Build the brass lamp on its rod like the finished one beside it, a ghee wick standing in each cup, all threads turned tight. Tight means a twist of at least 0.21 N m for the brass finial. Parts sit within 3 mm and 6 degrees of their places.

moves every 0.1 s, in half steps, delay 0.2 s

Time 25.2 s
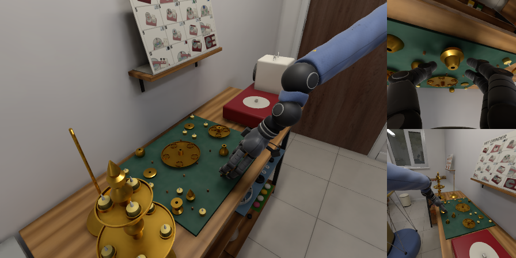C535 R531631387446583514463491408066t500455677i515543678m485544678e664520431

R501496498501500503500
hold
hold
hold
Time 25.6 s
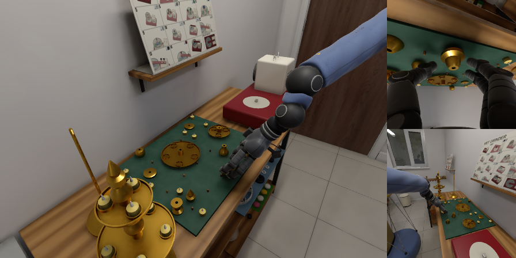C535 R532631387445582514463491408066t500455677i515543678m485544678e666521430

R499506494
R500516490
R500520493
R501518496e502506501
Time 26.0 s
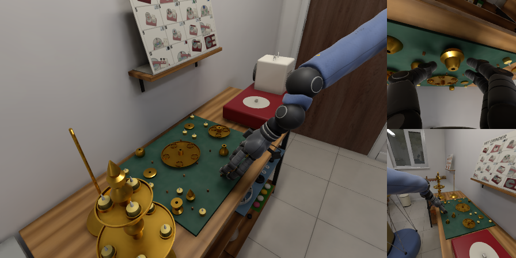C535 R531633386445582514463491408066t500455677i515543678m485544678e665521431

Re503500499
hold
R502498497
hold
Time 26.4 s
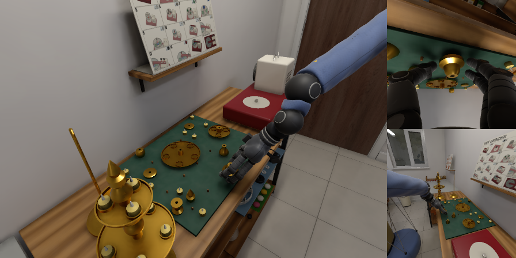C535 R531636386445582514463491408066t500455677i515543678m485544678e664522431

Rt500504500i500496500m500496500
Rt500512500i500488500m500488500
Rt500512500i500488500
Rt500506500i500494500m500494500
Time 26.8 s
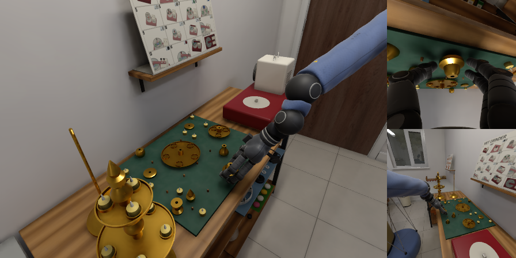C535 R531636386445582514463491408063t500457677i515542678m485542678e665522431

Rt500503499i500498499
Rt500510497i500492498m500496499
Rt500517494i500486496m500491497
Rt500516495
R499496497t500517496i500481496m500491498
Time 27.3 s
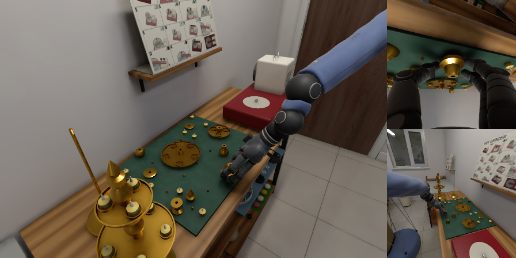C535 R531636386445582514463491408049t500464677i515537678m485533678e665522431

hold
Ri500480495
hold
R501494498
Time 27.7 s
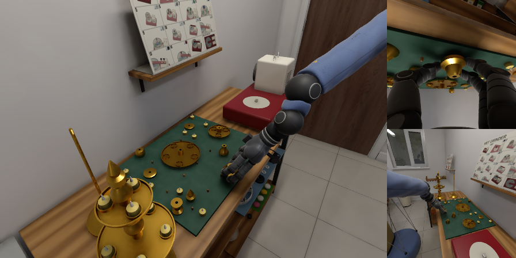C535 R531636386445582514463491408044t500467676i515538678m485527676e664522431

R501488498
R499478497
R498454496
R495432494
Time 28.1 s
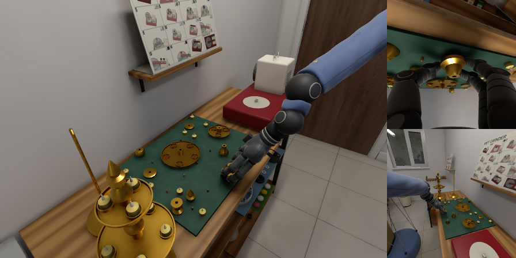C535 R531635386445582514463491408044t500466676i515538678m485527676e665521431

R474418485500494500500e489468502
R451414476500488500500e461458507
R431418473500484500500
R422424469500482500500
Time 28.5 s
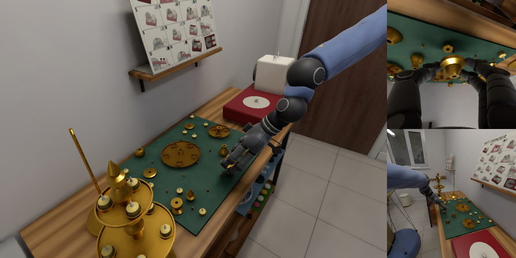C535 R527621384444582512466490407044t500466676i515538678m485527676e661515431

R422426466500482500500
R424426466500482500500
R425426468500482500500e431454499
R424426466500482500500
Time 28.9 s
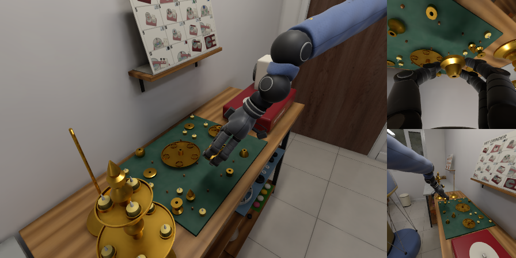C535 R513607379443582506477490403044t500466676i515538678m485527676e649508433

R423426467500482500500
R425428468500482500500
R425428468500482500500e439462490
R423426467502482501500e440458488
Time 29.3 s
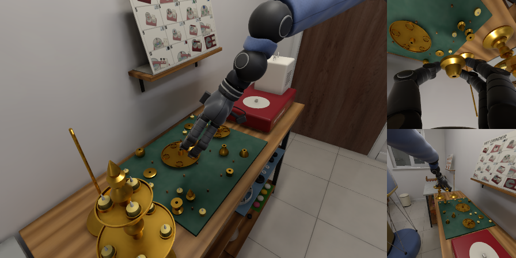C535 R496592372443582498490490401044t500466676i515538678m485527676e633498432

R424426466501484503500e440462486
R424426466499484502500e441466484
R425426468500482500500e442466482
R425428468500482500500e440470481
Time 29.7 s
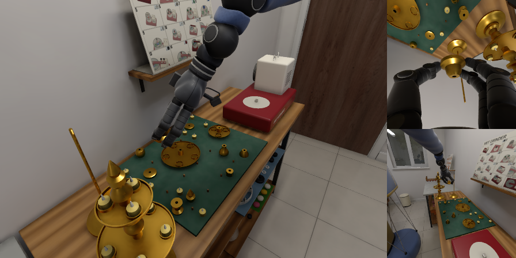C535 R479577365444582490503491401044t500466676i515538678m485527676e617488429

R425426468501482503500m500493498e441466477
R425426468501482503500
R426426467500482500500
R423430467500484500500
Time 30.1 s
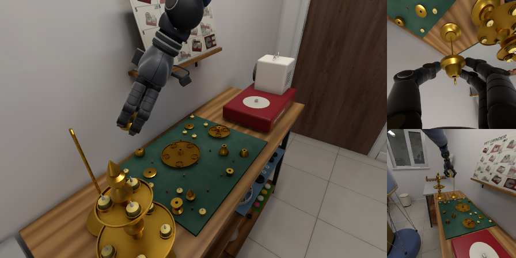C535 R462562359446582482517490402044t500466676i515538678m485527676e603479424

R417448465502488501500
R417466463501492503500e424486466
R435484471e441494472
R460494480e462502484
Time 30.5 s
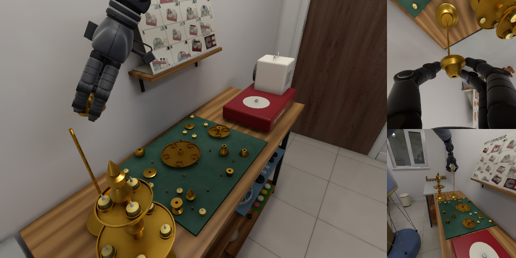C535 R444549352449582476529490405044t500466676i515538678m485527676e587473417

R481498489e478506493
R490496493
hold
R498496496
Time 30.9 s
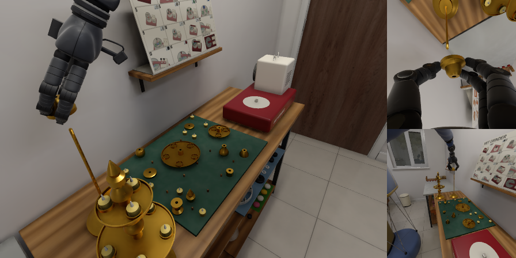C535 R433548348449582475531490405044t500466676i515538678m485527676e578471412

hold
R501496496
hold
hold
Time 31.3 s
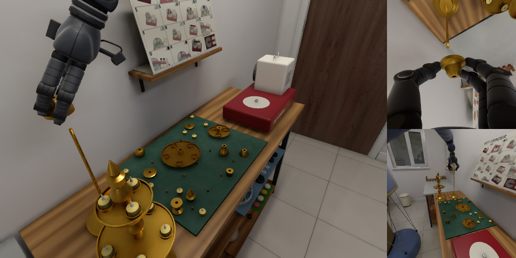C535 R432548347448582475531491405044t500466676i515538678m485527676e577471412

R500504507497500501500
R500512514496500502500
R501518513
R502520504
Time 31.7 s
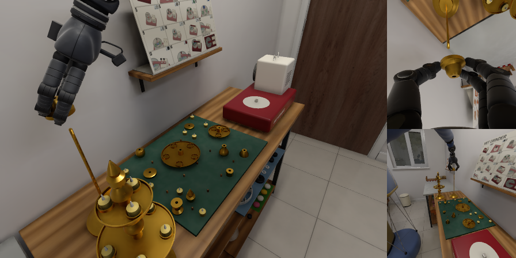C535 R432550349448581474531489405044t500466676i515538678m485527676e578473413

R502520497
R502518494
R501518496
R502518497
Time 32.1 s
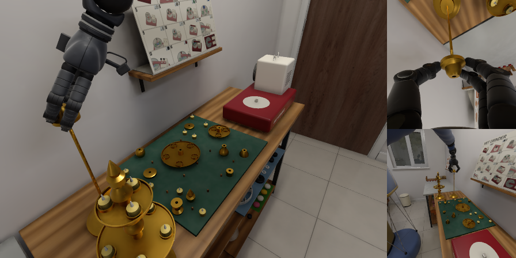C535 R432555350447581474531489405044t500466676i515538678m485527676e578477414

R502510497
hold
hold
hold
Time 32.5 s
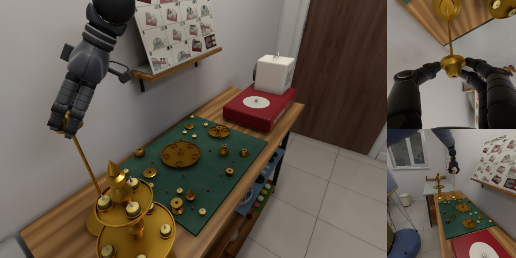C535 R432558350447581474531489405044t500466676i515538678m485527676e577479415

hold
R499496497
R499500497
R499504497
R501504498
R502504497e503504502
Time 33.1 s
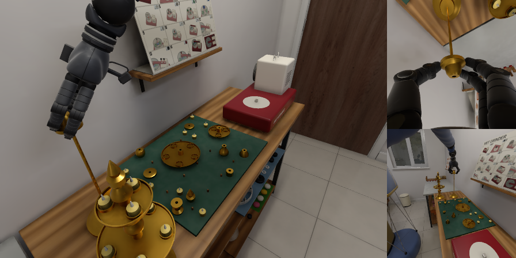C535 R432559350447581474531489405044t500466676i515538678m485527676e577479415

R502504497t500515496m500492497e501508503
R502504497e501508503
R501504498e501508503
R501502496e501508503
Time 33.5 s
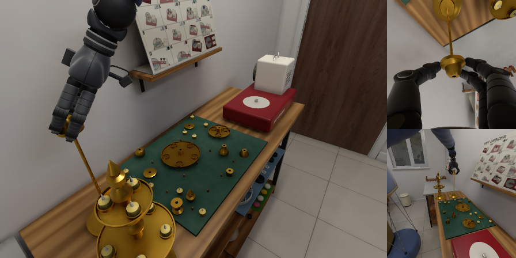C535 R432561350447581474531489405044t500466676i515538678m485527676e577480415

R501498496e501506503
Re501504503
hold
hold
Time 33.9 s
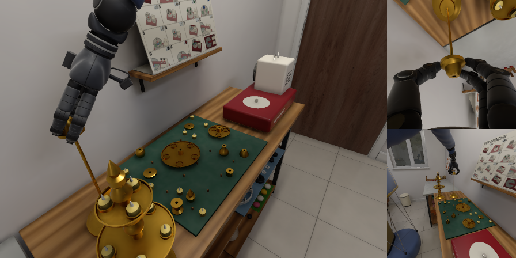C535 R432562350447581474531489405044t500466676i515538678m485527676e577480415

R501520498
R501546498
R501570498e496540509
R501580498e490548508
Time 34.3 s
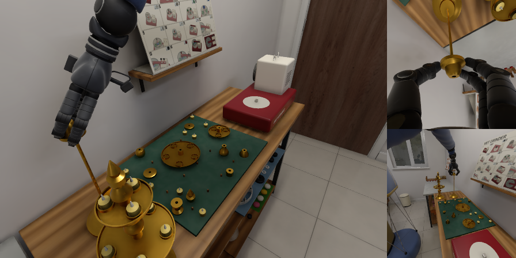C535 R432566350448581474531489405044t500466676i515538678m485526676e577481415

R502584497e490552508
R502584497499500502500e488554507
R502584497e493552507
R501584498e486554503
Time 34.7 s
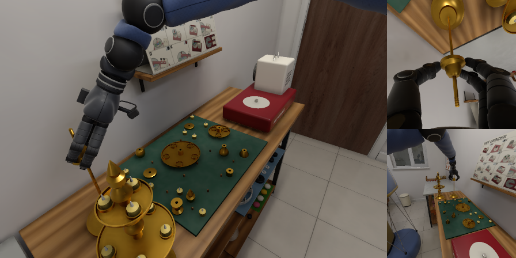C535 R432584350448581473531489405044t500466676i515538678m485527676e574490417

R502586497e484558502
R499584497e487554501
R501584498e490552500
R501582498502500501500
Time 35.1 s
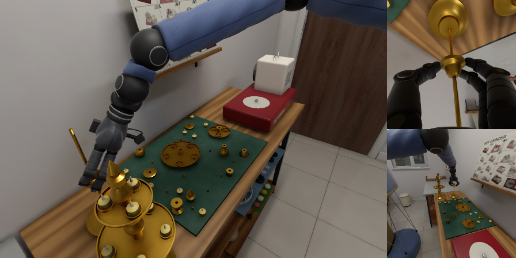C535 R432604350447581473531488406044t500466676i515538678m485527676e572502417

R501582498
R501578498
R501560498e491542496
R501540498e494526498
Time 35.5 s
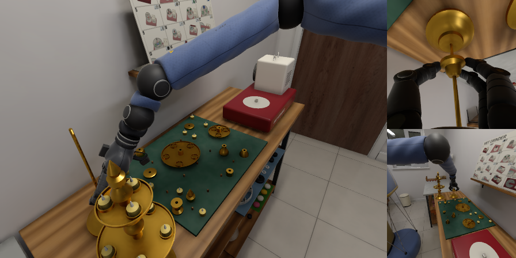C535 R432625350447581473531489406044t500466676i515538678m485527676e569516417

R501524498e494518498
R499516497
R501508498
hold
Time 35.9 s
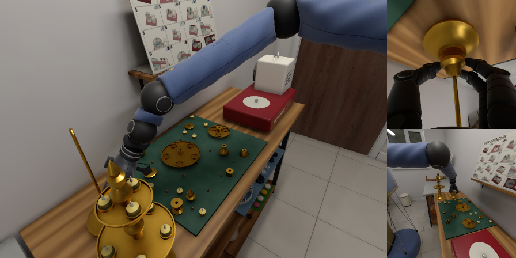C535 R432632350447581473531489406044t500466676i515538678m485527676e568519416

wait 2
R499496497t500508498i500490498m500496498
Rt500501500i500499500m500501500
Rt500498500i500501500m500502500
Rt500497500i500502500m500503500
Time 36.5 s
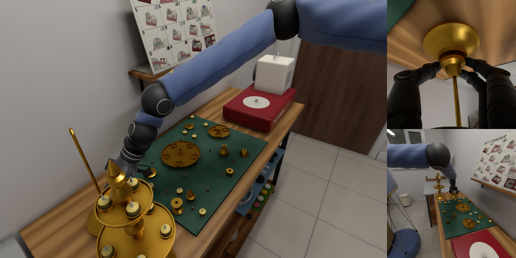C535 R432634350447581473531489406044t500466676i515538678m485527676e567520416

Rt500496500i500503500m500504500
Rt500492500i500507500m500511501
Ri500504500m500511501
Ri500501500m500510502
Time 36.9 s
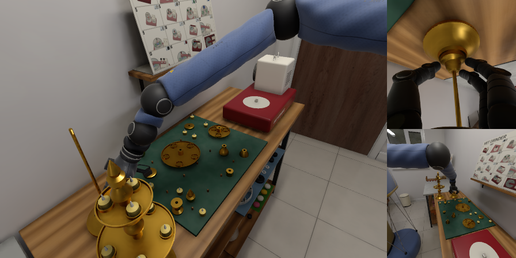C535 R432633350447581473531489406051t500462676i515541678m485530676e567520416

Ri500498500
hold
hold
Rm500501500
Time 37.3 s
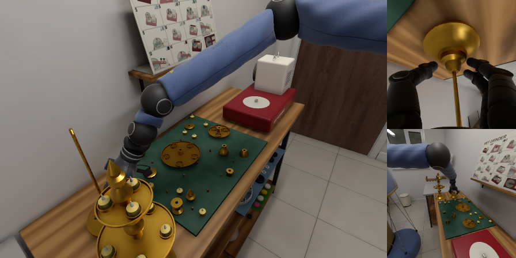C535 R432633350447581473531489406063t500457676i515542678m485542678e567520416

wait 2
R513482502
R528468509
R546468517
R559478523500502500500
R550484544498512499500
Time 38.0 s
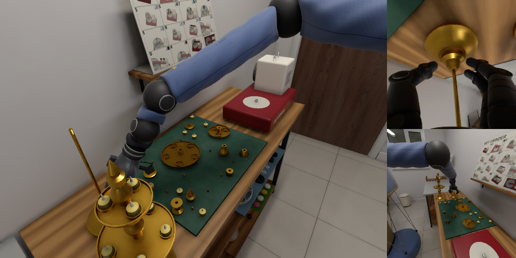C535 R435630351447581474531489405063t500457676i515542678m485542678e571518418

R534488567497522498500
R514490582497530498500
R500490589498534499500
R494488590498536499500e517490507
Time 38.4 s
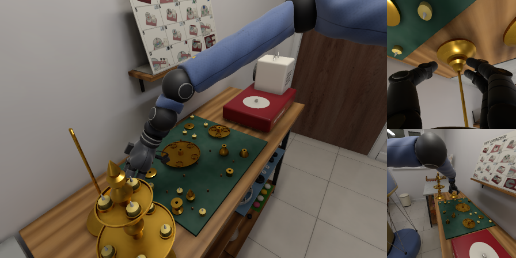C535 R445627361445580477522488403063t500457676i515542678m485542678e584517424

R494490590497536498500
R494488590498536499500
R496490591498536499500e509502504
R494486590498536499500e502496501
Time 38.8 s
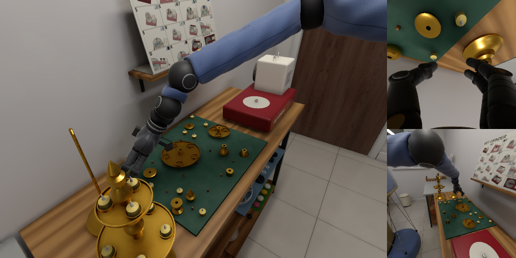C535 R444625382442581490496485401063t500457676i515542678m485542678e590516426

R494488590498538499500e500500500
R494490588498538499500e494500498
R494492580498534499500e489504498
R495508550501520498500
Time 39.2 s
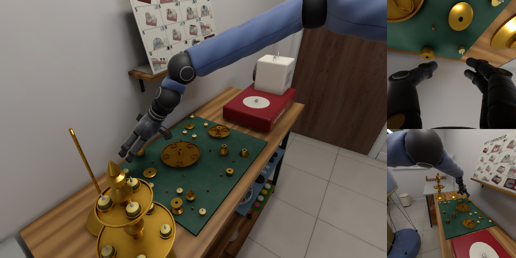C535 R443623406442581507465483408063t500457676i515542678m485542678e591515427

R499522519501508498500
R501518503
R502508501
R501502498
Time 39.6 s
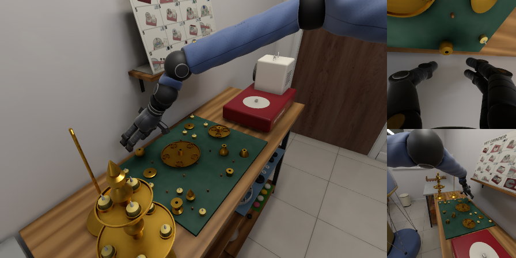C535 R442625415444582513454483413063t500457676i515542678m485542678e590517426

hold
hold
hold
R503506499t500505500i500495500m500495500
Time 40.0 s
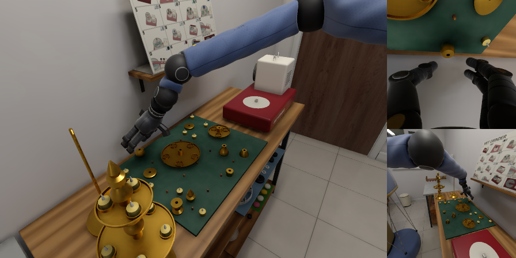C535 R442627416444582514453483413063t500457676i515542678m485542678e590518426

R504516501500502500500
R503520502t500505500i500495500m500495500
R502518501t500501500i500499500m500499500
R503522499t500505499i500495499m500496499
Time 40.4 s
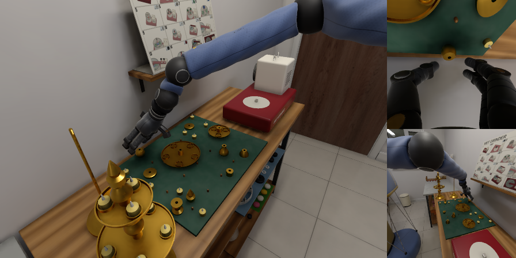C535 R443630417445582514453483414054t500461676i515538678m485538678e590520426

R501528498t500503500i500497500m500497500e492518497
R501526498t500506499i500495499m500495499e492516497
R501520496502500501500t500499500i500499500m500500501e496514499
Rt500499500m500500501
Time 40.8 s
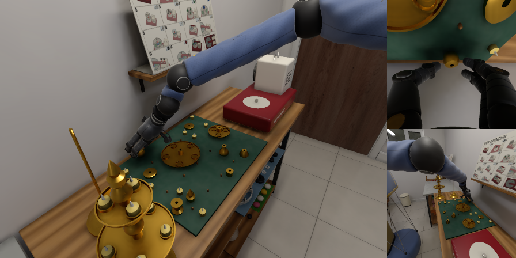C535 R443636417445582514453483414048t500464676i515535678m485535678e589522426

R502500497t500498501m500501501
hold
Rm500500499
R499498497t500504500i500496500m500494499
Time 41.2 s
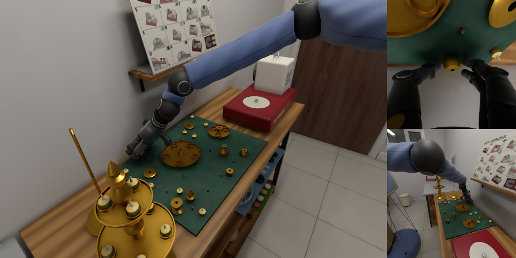C535 R443638417444582515453483413048t500464677i515534678m485535679e589523426

Rt500512500i500489500m500487499
Rt500512500i500489500m500488500
Rt500504500i500498500m500498500
Rt500503498i500498499m500500499
Rt500510496i500492497m500496498
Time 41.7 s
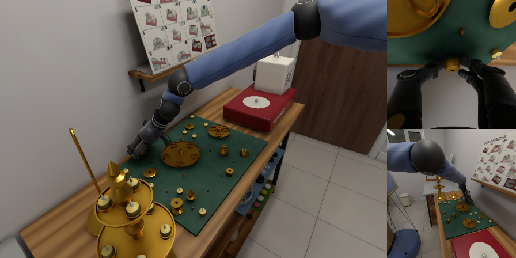C535 R443638417444582515453483413033t500471677i515528678m485525678e589523426

Rt500516494i500487496m500490497
Ri500487496
Rt500516495i500483495m500491498
Rm500492498
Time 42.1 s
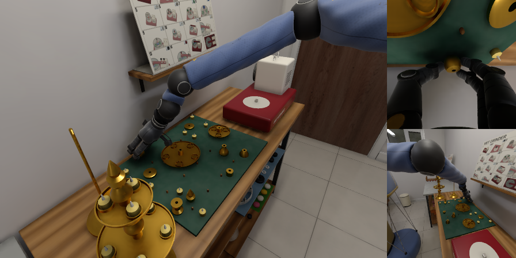C535 R443638417444582515453483413028t500474676i515528678m485521676e589523426

R501494498
R501488498t500511497i500486496m500496499
R501478498t500510497m500497499
R501456496t500511496m500496498
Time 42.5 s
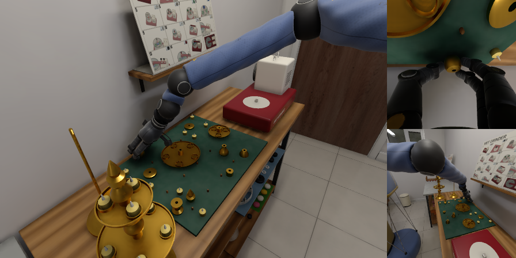C535 R443638417444582515453483413028t500474676i515528678m485520677e589523426

R500434493t500512496m500496499
R497412476500492500500t500514495i500485495m500495498
R495404461500484500500t500515495i500483495m500493498e502452501
R494404448500478500500t500516495e503450499
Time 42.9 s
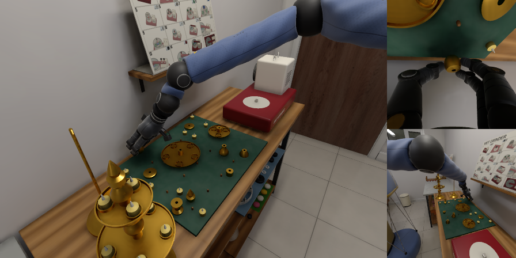C535 R443630416444582515453483413028t500474676i515528678m485521676e590520426

R490408440500476500500e499456497
R489412437498476499500e498464496
R489408437500474500500e496462495
R492410437500474500500e493458493
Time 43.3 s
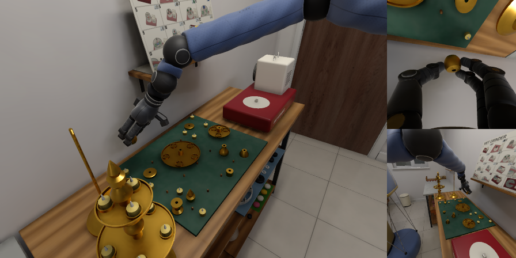C535 R441608404442582505468483407028t500474676i515528678m485520676e592506426

R491408438500474500500e490456490
R489408437500474500500
R489408437498474499500
R489410437498476499500
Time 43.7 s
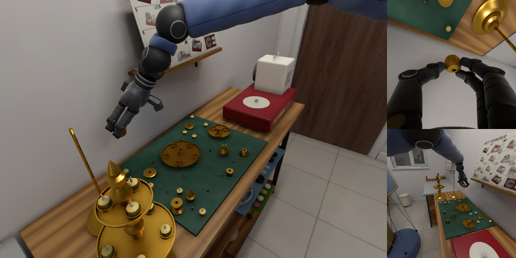C535 R439589391442581494487483402028t500474676i515528678m485520676e591496425

R489410437500476500500e480458484
R491410436500474500500e481454482
R489408437500474500500e479456481
R489408437500474500500e476460479
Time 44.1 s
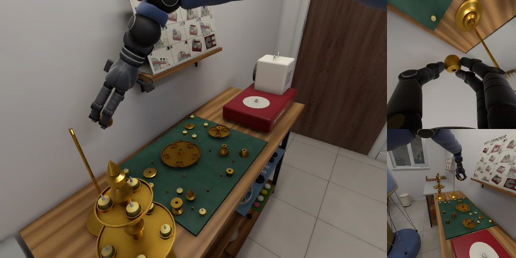C535 R437573379444582484503483401028t500474676i515528678m485520676e588489422

R491414436500476500500e474462478
R488434424500482500500e465472476
R487456416500486500500e462480477
R489482430e468492483
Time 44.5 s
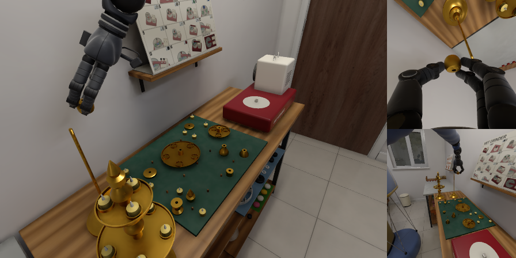C535 R435554365448582474522483404028t500474676i515528678m485520676e584479418

R494494452e480500491
R499498473
R500498486i500482494
R501498491
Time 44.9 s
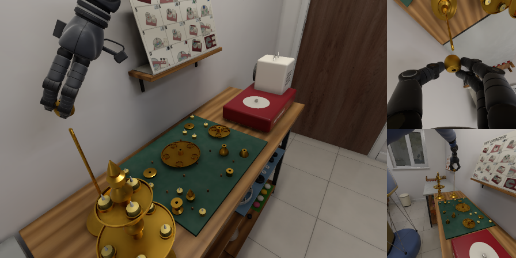C535 R432549351450582471528484405028t500474676i515528678m485520677e578475414

hold
R501496496
hold
hold
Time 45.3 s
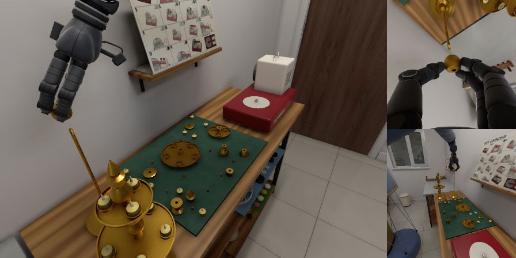C535 R432549349450582471528483405028t500474676i515528678m485520676e577475413

hold
R501500498499500494500
R502504501497500491500
R500510500497500493500
R501516498499500497500
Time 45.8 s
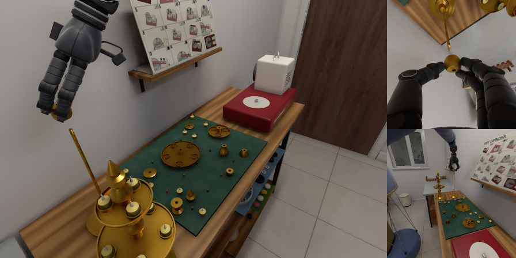C535 R432549350451582471527482405028t500474676i515528678m485520676e576475413

R501516498
R502514497
R501506496
hold
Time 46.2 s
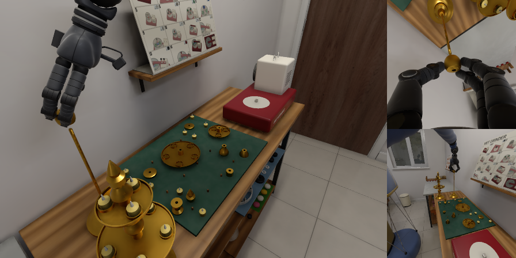C535 R432554350454584470527480406028t500474676i515528678m485520676e574478413

hold
hold
R502498497
R501502498
R501504498
